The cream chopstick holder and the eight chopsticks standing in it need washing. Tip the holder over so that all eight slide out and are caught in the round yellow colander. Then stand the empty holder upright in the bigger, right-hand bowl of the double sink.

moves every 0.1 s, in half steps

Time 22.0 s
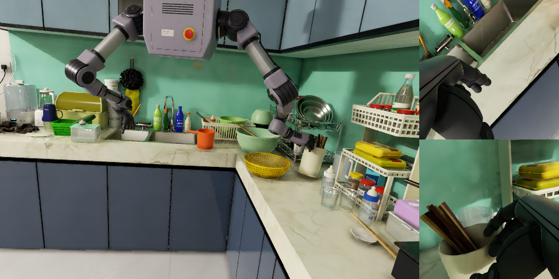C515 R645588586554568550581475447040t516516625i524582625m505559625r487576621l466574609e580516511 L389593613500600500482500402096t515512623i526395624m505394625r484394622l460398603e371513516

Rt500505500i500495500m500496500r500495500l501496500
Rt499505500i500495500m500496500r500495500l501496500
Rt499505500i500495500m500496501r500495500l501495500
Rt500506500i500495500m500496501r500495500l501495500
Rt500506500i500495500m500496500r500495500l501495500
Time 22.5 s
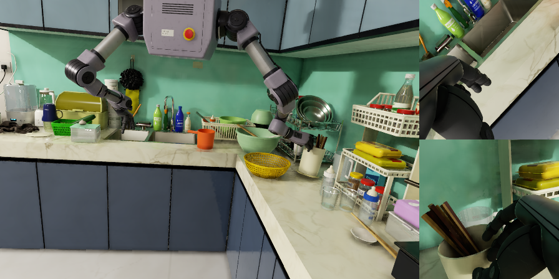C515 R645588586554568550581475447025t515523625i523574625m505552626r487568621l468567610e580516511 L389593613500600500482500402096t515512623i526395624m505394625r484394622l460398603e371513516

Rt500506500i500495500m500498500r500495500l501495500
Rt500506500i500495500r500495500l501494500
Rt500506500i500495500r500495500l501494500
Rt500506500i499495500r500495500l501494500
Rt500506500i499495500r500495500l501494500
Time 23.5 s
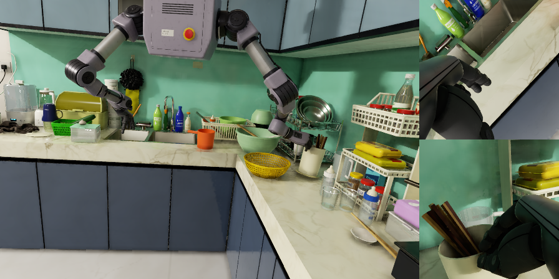C515 R644588586554568550581475447004t515538625i522559626m505555625r488557622l470556610e580516511 L389593613500600500482500402096t515512623i526395624m505394625r484394622l460398603e371513516

R490502495t500489500i501507500m500515500r499511500l497513500
R482502490t500488499i501511499m500519498r499510500
R476504487t500489499i501513499m500519497r499511500l498511500
R472504484t500489500i501511500m500520498r499511500l498510500
R472504482503500501500t500489500i501509500m500517498r499511500l497512500
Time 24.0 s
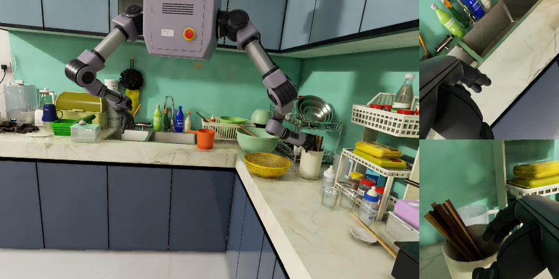C515 R639589583554568550581475446045t515520624i523576625m505584623r487574622l466574610e578516508 L389593613500600500482500402096t515512623i526395624m505394625r484394622l460398603e371513516

R477508477508500502500t500488500i501509500m500509500r499511500l498511500
R486512469514500503500t500488500i501510500m500502502r499511500l498509500
R492518460524498504500t500488500i501511500m500501503r499511500l498509499
R500520453532498506500t500489500i501511500m500504502r499511500l498508498
R504520453533498508500t500489500i501510500m500507501r499511500l498509497
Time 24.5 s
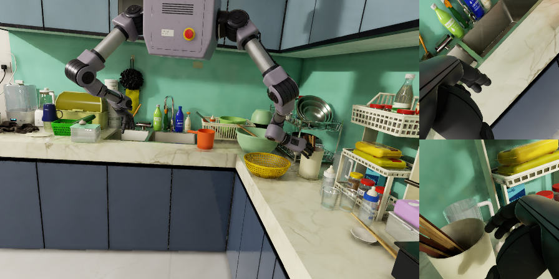C515 R636592574551559563582489444076t515502624i525592625m505593625r485592622l463590608e577514501 L389593613500600500482500402096t515512623i526395624m505394625r484394622l460398603e371513516

R505518457530498507500t500489500i501509500m500509500r499510500l498509496
R504516467524498504500t500490499i501510500m500510500r499509500l498509496
R502510480515500502500t500490498i501510498m500511499r499509499l498509496
R502504492507500503500t500490496i501510496m500511497r499511497l498508495
Rt500489495i501509495m500511496r499511495l498508495
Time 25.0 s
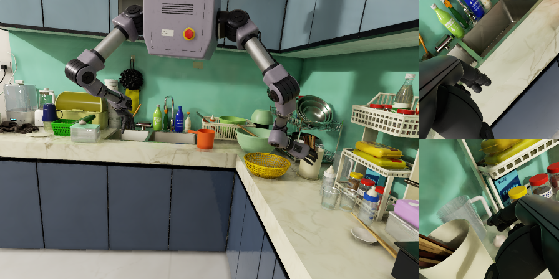C515 R637595568549550572583501444096t515485622i526605624m505609623r484609620l460603602e576512497 L389593613500600500482500402096t515512623i526395624m505394625r484394622l460398603e371513516

Rt500489495i502514493m500511494r499510494
R498500501t500488495i502514492m500511493r499511493l498509493
Rt500489493i502514490m500511492r499511492l498511491
Rt501491493i502513490m500509493r499509493
Ri501509492r499506495
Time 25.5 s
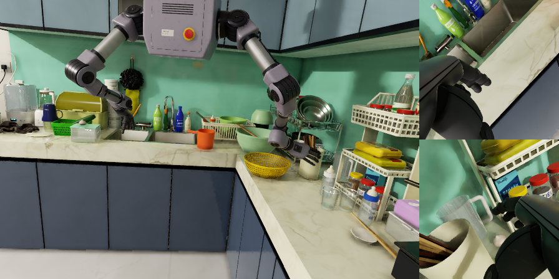C515 R637595568548550572583500444096t515468612i528625613m505626612r482625609l457616592e576512497 L389593613500600500482500402096t515512623i526395624m505394625r484394622l460398603e371513516

Rt500498497i500504496l499504496
Rt500499498i500501498m500501499l499504496
Rt500496496i500503496m500504496r500504496l499506493
Rt500496497i501506494m500506494r499506494l499506492
Rl499504495
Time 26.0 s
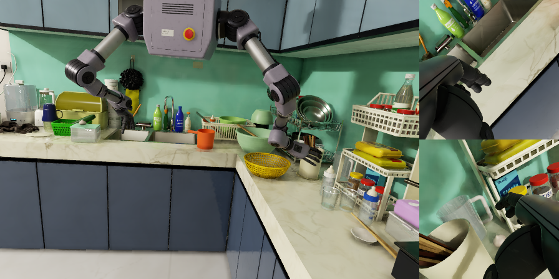C515 R637595568548550571583500444096t515464607i529631606m505632607r481631603l456622585e576512497 L389593613500600500482500402096t515512623i526395624m505394625r484394622l460398603e371513516

Rr500503498l499503496
hold
hold
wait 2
R503500501i500498501r500499501l500499501
R510506505t500503502i499495505m500496504r500496504l501496505
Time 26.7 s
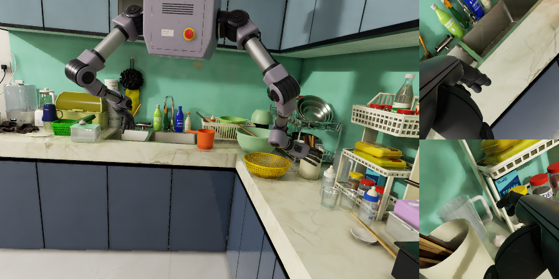C515 R637595568548550571583500444096t515463607i529631605m505633606r481633602l455624583e576512497 L389593613500600500482500402096t515512623i526395624m505394625r484394622l460398603e371513516

R519512512t500504503i499494505m500495505r501494505l501496505
R530518522501500497500t500503502m500495505
R539522530t500506504i500497501m500498500
R541520536t500501500i500500501m500499500
R536514537
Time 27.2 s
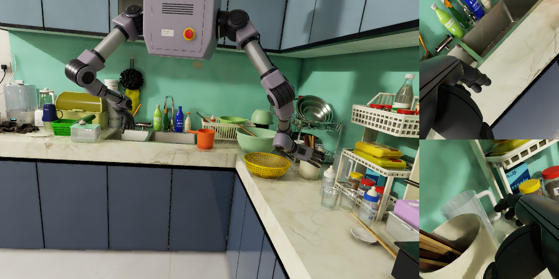C515 R646599575549549572583500444096t515468610i528627610m505628610r482627607l456621587e575517506 L389593613500600500482500402096t515512623i526395624m505394625r484394622l460398603e371513516

R529510536m500500501
R526506538
R523504535
R521504531
R516504523
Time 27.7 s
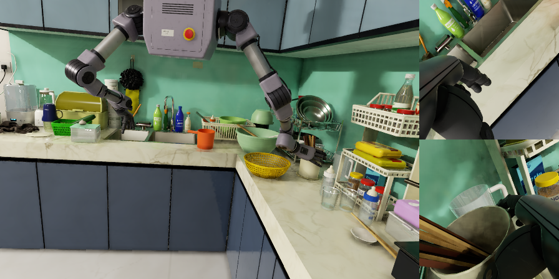C515 R652601584549549572583500444096t515468610i528627610m505628611r482627607l456621587e576521517 L389593613500600500482500402096t515512623i526395624m505394625r484394622l460398603e371513516

R509502515
R505502509
hold
R500500500
hold
